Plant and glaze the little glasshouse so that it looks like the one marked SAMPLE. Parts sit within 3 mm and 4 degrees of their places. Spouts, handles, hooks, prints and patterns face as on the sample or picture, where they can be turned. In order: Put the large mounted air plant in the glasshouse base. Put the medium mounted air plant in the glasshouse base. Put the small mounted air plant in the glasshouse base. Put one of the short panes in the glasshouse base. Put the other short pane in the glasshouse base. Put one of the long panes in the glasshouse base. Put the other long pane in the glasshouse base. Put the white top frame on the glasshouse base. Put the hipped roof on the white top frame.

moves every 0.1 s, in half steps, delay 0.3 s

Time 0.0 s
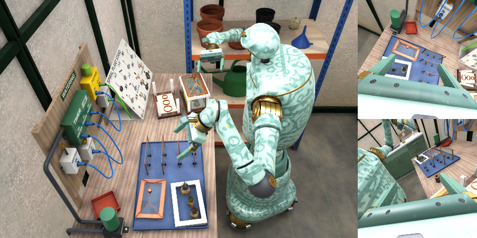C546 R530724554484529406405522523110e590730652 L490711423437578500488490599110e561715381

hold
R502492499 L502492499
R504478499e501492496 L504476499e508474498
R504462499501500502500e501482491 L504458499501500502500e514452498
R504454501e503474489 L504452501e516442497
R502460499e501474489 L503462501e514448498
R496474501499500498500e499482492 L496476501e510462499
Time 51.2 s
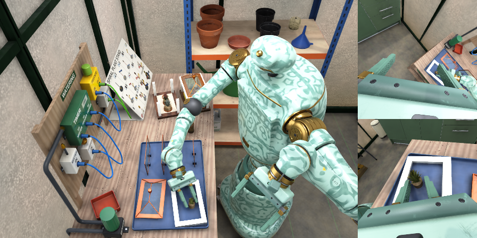C546 R500782401535561429410501456036e506741507 L542701349445578470441490580110e628702349

R501498502500500500497
hold
R501500502500500500497
hold
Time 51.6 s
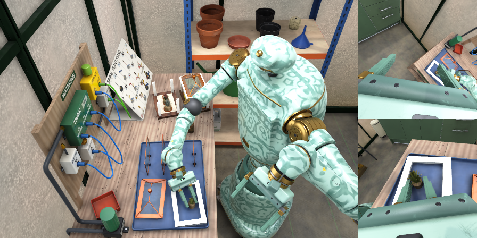C546 R500782401535561429410500456030e506741507 L542701349445578470441490580110e628702349

R500500500500500500497
R500500500
R500500500500500500497
R500500500500500500497
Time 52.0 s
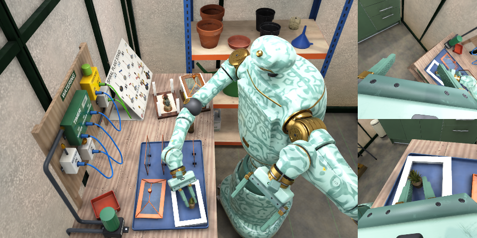C546 R500782401535561429410500456026e506741507 L542701349445578470441490580110e628702349

R500500500500500500497
R500500500500500500497
R500500500500500500497
R501496502500500500497
R501482502500500500497
R499462504500500500497
R495440518501500502497
R493426538500500500497
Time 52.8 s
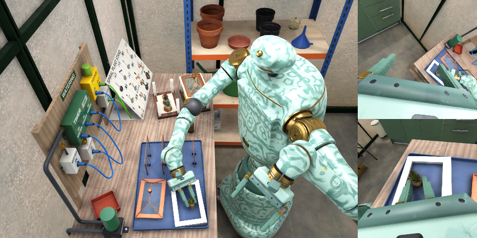C546 R500782401535561429410501456025e506741507 L542701349445578470441490580110e628702349

R490420554e469480559
R489418563
R488418567
R487418570
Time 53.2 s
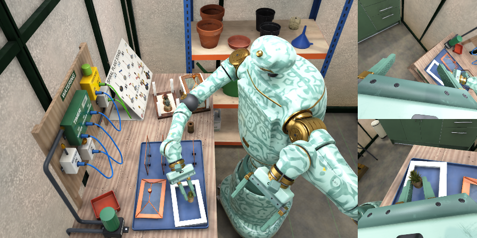C546 R499771405535562429410500456025e501737513 L542701349445578470441490580110e628702349

R488418571500498500497
R486418574499498498497
R487418576499498498497
R486422578499500498497
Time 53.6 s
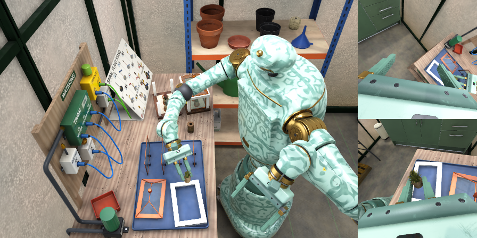C546 R496754419535562429410500456025e495731527 L542701349445578470442490580110e628702349

R486428585500500500497
R486434591500500500497
R483444596501500497497
R482454600501500497497
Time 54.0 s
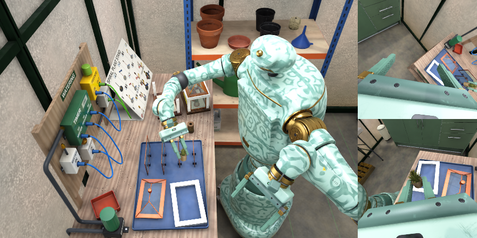C546 R493737434535561429410500456025e491724540 L542701349445578470442490580110e628702349

R482466607500498500497
R485476608500498500497
R483488609499500498500
R484500611499500498497
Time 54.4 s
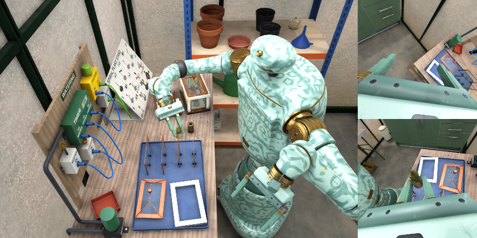C546 R490726454534562429410500457025e492718557 L542701349445578470442490580110e628702349

R484510611499500498497
R484516611
R483524609500502500497
R485530608500502500497
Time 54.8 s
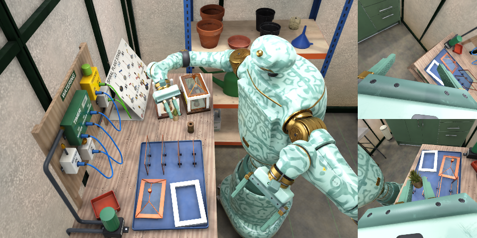C546 R486723477534561429410500457025e499715576 L542701349445578470442490580110e628702349

R486536606500502500497
R484538606502500499497
R484540606502502499497
R484542606500502500497
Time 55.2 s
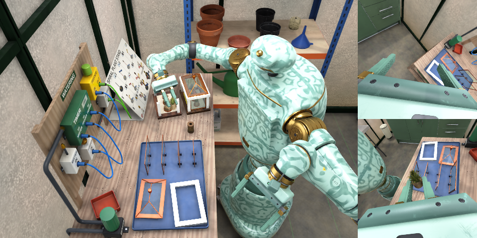C546 R483727499533561428409500458025e510713592 L542701349445578470442490580110e628702349

R486542606500502500497
R486542604500504500497
R483542602502506499497
R481542603502506499497
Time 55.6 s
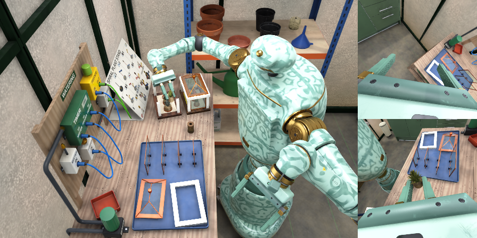C546 R480736521532561428409500460025e521708602 L542701349445578470442490580110e628702349

R479544604500506500497
R479546602500508500497
R475548599502512499497
R474552595503516501497
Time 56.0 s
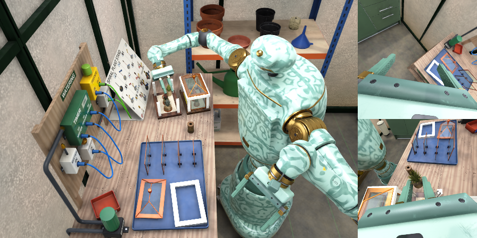C546 R476744542529561427407500463025e527705606 L542701349445578470442490580110e628702349

R472556587501516502497
R474562580501516502497
R479570557502512499497
R487574536502508499497
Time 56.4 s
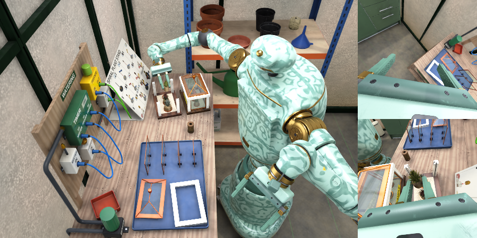C546 R470754563523561424404500471025e528706607 L542701349445578470442490580110e628702349

R495564516501504502497
R499546504501502502497
R500524500502500499497
R500508500502500499497
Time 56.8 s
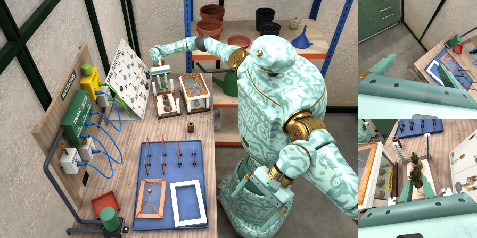C546 R466767576516561422402500479025e524713603 L542701349445578470441490580110e628702349

R500500500500500500497
R500498500500500500497
R500498500500500500497
R500500500500500500497
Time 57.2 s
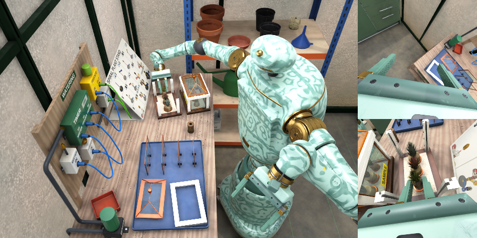C546 R465774577515561423402499480025e523716601 L542701349445578470441490580110e628702349

R502508499500500500497
R502514499500500500497
R500518500500500500497
R500516500500500500497
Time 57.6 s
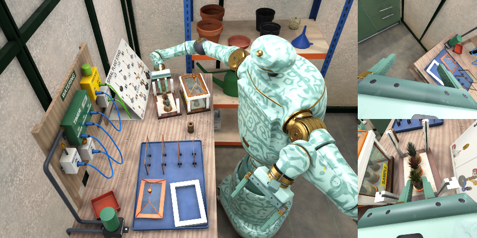C546 R465774577515561422402499480025e523716601 L542701349445578470441490580110e628702349

R500514500500500500497
R502512499500500500497
R502506499500500500497
R500502500503500501497
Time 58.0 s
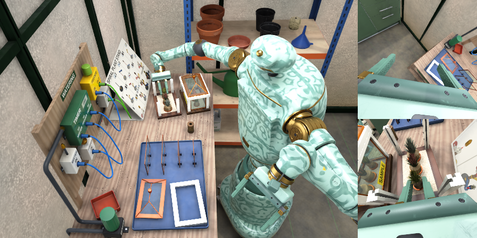C546 R465777576515561422402500480025e522718600 L542701349445578470441490580110e628702349

R500500500503500501497
R500500500500500500500
R501500502497500499497
R500500500500500500497
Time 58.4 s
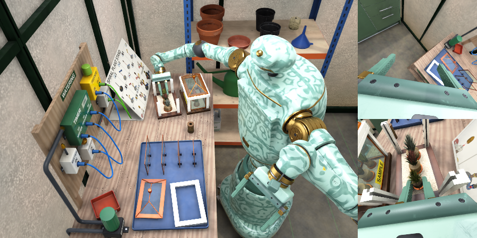C546 R465779576515562423402499480025e521719600 L542701349445578470441490580110e628702349

R500500500500500500497
R502500499500500500510
R500500500500500500509
hold
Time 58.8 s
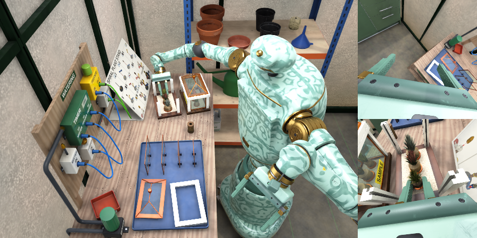C546 R465779576515561423402500480025e521719600 L542701349445578470441490580110e628702349

hold
R501496502
R499484511
R497470522
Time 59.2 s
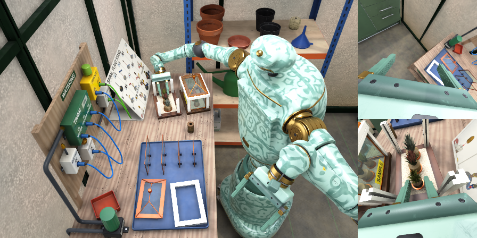C546 R465779576515561423402500480034e521719600 L542701349445578470441490580110e628702349

R494454527
R494440525
R496426506
R499420479
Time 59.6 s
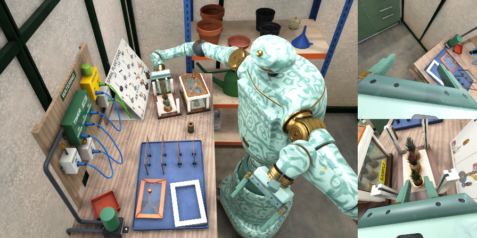C546 R465775579515561423402500480034e521718600 L542701349445578470441490580110e628702349

R505430446503500501500
R509446419
R510458402
R508462396502500499497
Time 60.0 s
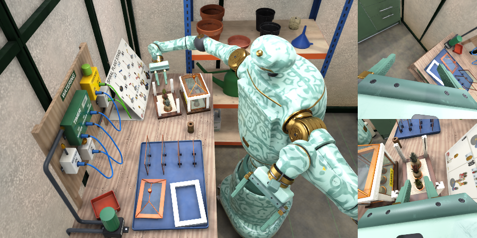C546 R464759578515562423402499480034e523711603 L542701349445578469441490580110e628702349

R507466394
R507468394500502500497
R509468394503504501500
R510468396503504501497
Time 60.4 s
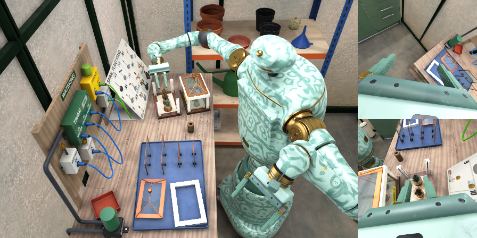C546 R466751558516564425402500480031e528705607 L542701349445578469441490580110e628701349

R510464396503506501500
R510464396503508501500
R512462395504510501500e471508482
R513460397504512501500
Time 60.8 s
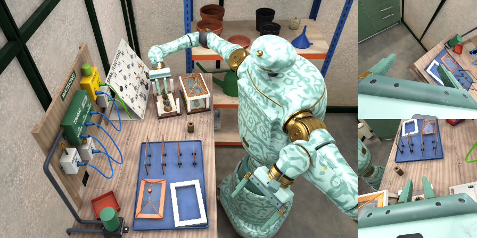C546 R469745537514566426402500482025e528705606 L542701349445578469441490580110e628701349

R513456399504514501500
R513456399506514500497
R514454401506516500500
R516454402506518500500
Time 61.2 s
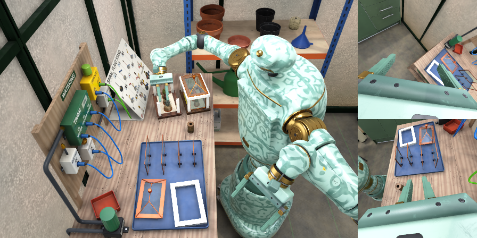C546 R471737515508569428401500490025e522707603 L542701349445578469441490580110e628701349

R521458403508520499500
R525464403510520499500
R533474403512516498500
R542490408516512497500
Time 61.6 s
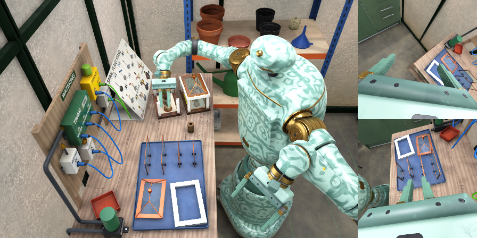C546 R475728495500572431400501501022e511710593 L542701349445578469441490580110e628701349

R555514419518506498500
R566538432520498498500
R572558451522492497500
R570572469522488497500
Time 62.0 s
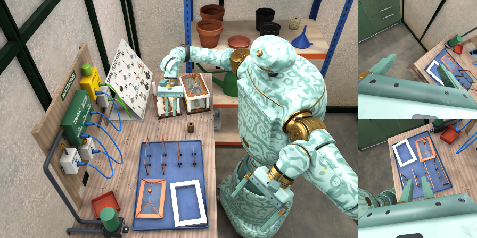C546 R482724475494579439401502512022e498709576 L542701349445578469441490580110e628701349

R564576477518486498500
R557578481516486497500
R544576486512490498500
R527570491508494499500
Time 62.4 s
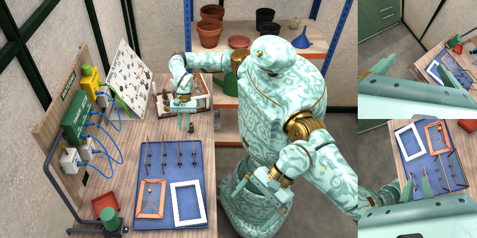C546 R497737465498588452400502507022e491709561 L542701349445578469441490580110e628701349

R513558494
R504540499
R502520499
R500506500
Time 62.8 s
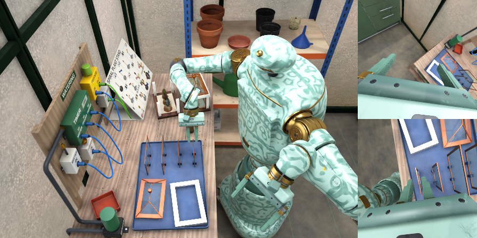C546 R505753462502591460400502500022e490715554 L542701349445578470441490580110e628701349

hold
hold
R502514499
R503528495
R502538493499498498500
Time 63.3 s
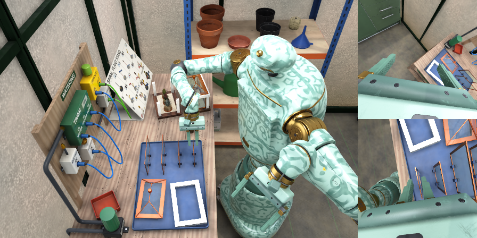C546 R505757462502591459400502500022e491718554 L542701349445578470441490580110e628702349

R502538493
R502534493
R503526495
R501516497
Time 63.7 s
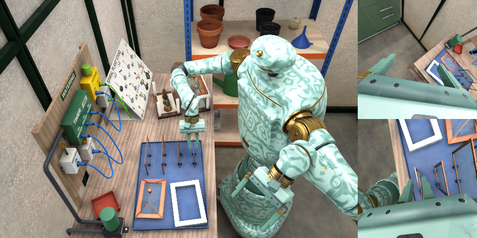C546 R505762461503591459400503500022e492721553 L542701349445578470441490580110e628702349

hold
hold
R500498500500500500478
hold
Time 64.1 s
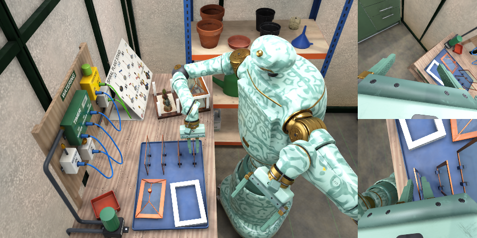C546 R505768460503591459400503500022e493724553 L542701349445578470441490580110e628702349

hold
R501500502
hold
hold
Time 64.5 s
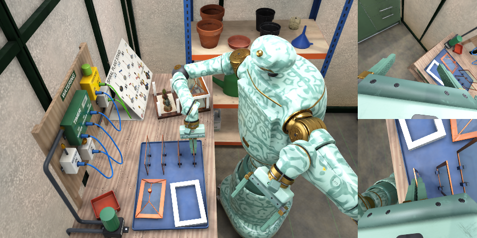C546 R505768460503591459400503500002e492724553 L542701349445578470441490580110e628702349

hold
R500482500
R498462501
R492436507500506500500
R484422516501514502500
R475418527501522502500
